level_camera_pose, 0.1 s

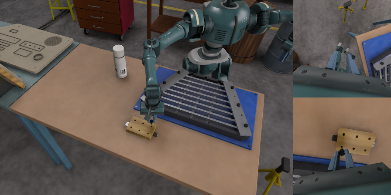R 23 858 595, -1 100 -1, -100 -1 2, 17. L 770 728 926, 0 100 0, -84 1 -54, 28. Base. Camera 936, 0 75 66, 100 0 0
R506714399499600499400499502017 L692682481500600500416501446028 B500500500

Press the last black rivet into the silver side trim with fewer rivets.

R506703403499600500400499502000
